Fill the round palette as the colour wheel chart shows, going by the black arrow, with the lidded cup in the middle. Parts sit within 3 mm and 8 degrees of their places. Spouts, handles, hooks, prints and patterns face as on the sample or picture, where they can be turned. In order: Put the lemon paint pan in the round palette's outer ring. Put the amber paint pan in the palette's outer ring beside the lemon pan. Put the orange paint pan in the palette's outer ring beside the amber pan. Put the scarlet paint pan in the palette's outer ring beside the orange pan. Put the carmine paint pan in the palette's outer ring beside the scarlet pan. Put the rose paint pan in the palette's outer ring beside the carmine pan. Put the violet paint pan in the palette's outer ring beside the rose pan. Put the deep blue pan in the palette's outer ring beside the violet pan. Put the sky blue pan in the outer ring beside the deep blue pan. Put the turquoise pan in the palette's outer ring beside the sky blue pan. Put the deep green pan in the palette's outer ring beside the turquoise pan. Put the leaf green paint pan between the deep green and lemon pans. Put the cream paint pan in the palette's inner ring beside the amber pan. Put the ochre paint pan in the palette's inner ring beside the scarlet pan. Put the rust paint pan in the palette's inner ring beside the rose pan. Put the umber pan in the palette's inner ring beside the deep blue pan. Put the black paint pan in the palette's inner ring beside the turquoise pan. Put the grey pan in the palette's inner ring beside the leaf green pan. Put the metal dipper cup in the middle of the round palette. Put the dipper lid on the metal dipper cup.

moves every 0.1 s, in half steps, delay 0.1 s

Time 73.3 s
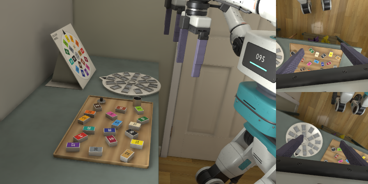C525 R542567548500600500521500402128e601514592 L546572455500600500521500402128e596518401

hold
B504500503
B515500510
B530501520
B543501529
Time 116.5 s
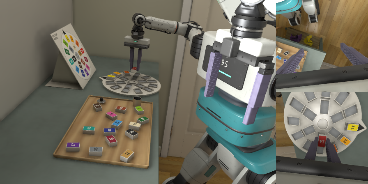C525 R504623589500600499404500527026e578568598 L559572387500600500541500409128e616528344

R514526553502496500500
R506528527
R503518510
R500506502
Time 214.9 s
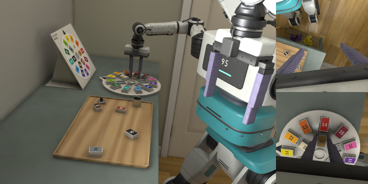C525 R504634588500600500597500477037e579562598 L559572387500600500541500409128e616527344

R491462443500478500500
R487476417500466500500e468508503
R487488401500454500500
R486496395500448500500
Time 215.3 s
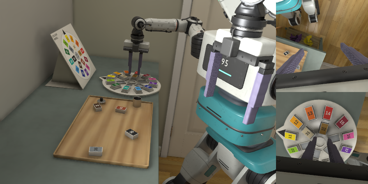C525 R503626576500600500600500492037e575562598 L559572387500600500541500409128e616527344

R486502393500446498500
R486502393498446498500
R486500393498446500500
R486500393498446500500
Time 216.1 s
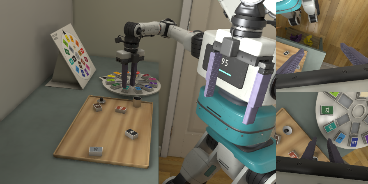C525 R497626529500600501573499568037e539565590 L559572387500600500541500409128e616527344

R486500395498446500500
R487502399498450500500e417508430
R486502407498458500500e428504428
R489504425500468500500e447506443
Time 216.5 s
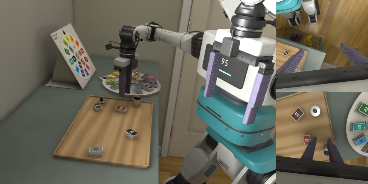C525 R493626506500600500541500591037e518569576 L559572387500600500541500409128e616527344

R494510448500480500500e465506457
R498512470498490500500
hold
hold
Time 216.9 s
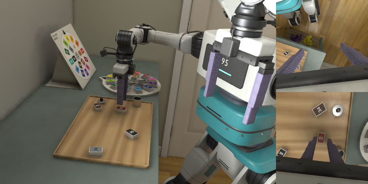C525 R492628494500600500525499597037e509570566 L559572387500600500541500409128e616527344

hold
R500522500
R502544500
R502542500
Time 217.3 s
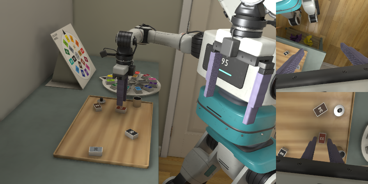C525 R492629493500600500525500597037e510571566 L559572387500600500541500409128e616527344

R500528500
R500514500
hold
hold
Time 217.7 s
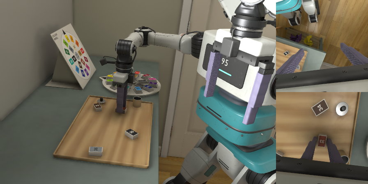C525 R492636493500600500525500597037e510573566 L559572387500600500541500409128e616527344

R500500500500498500485
hold
hold
hold
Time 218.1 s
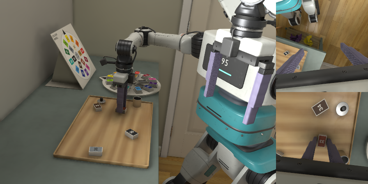C525 R492636493500600500524500597026e510573566 L559572387500600500541500409128e616527344

hold
R500500500500500500496
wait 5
R500474500
R501450504
R506442523500496500500
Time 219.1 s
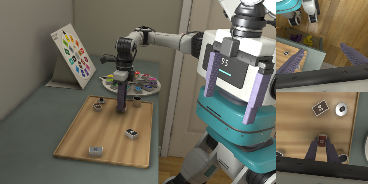C525 R492632493500600500524500597026e510572566 L559572387500600500541500409128e616527344

R513448549500490500500
R522466576500486500500
R526486593502484500500
R529498601502482500500
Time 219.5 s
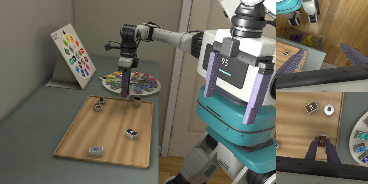C525 R495623506499600499516501599026e517568575 L559572387500600500541500409128e616527344

R530500603502480500500
R530500603500482498500
R529500601500482498500e611488554
R527500601502480500500e611494542
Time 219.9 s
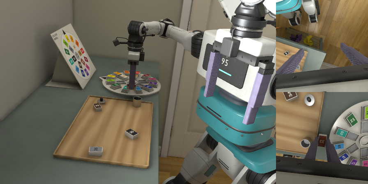C525 R502623529500600499502501600026e539565591 L559572387500600500541500409128e616527344

R527500601502480500500
R528500603502482500500
R530500603502482500500
R530500603502480500500e593502502
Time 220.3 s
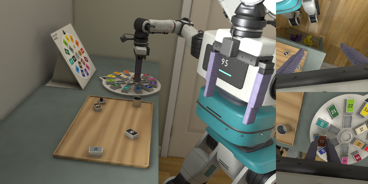C525 R508623551499600499488501599026e564563598 L559572387500600500541500409128e616527344

R527502601502482500500
R526510591500484500500
R522520578502486500500
R514526553502490500500
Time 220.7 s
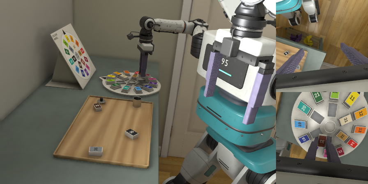C525 R514625572500600499475501597026e584563597 L559572387500600500541500409128e616527344

R506528527502494500500
R501518510
hold
hold
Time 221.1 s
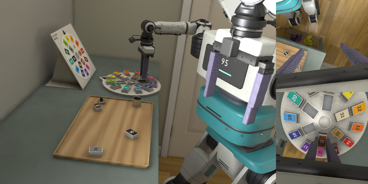C525 R515630578500600500471500596026e588563596 L559572387500600500541500409128e616527344

R500510500
R502522502
R502522502
R500518500e500506500
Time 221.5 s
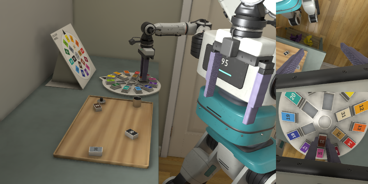C525 R516633578500600500471500596026e589563596 L559572387500600500541500409128e616527344

R500514500e498510500
R498510500
R500506500
R500504500500498500500
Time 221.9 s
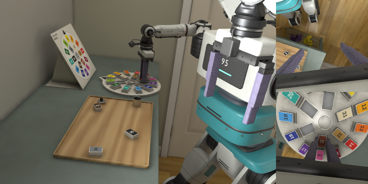C525 R516635578500600500471500596026e589564596 L559572387500600500541500409128e616527344

hold
hold
R500500500
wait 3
R500500500500500500511
hold
hold
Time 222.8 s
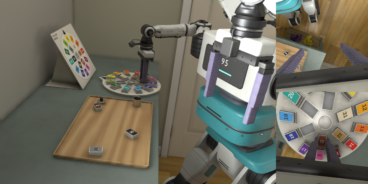C525 R516635578500600500470500596026e589564596 L559572387500600500541500409128e616527344

hold
hold
hold
hold
R498482498
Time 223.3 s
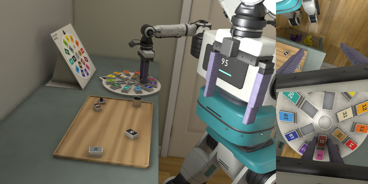C525 R516635578500600500470500596037e589564596 L559572387500600500541500409128e616527344

R495460491500502500500
R483456468500512500500
R465464441500522500500
R452480420500534498500e415504511
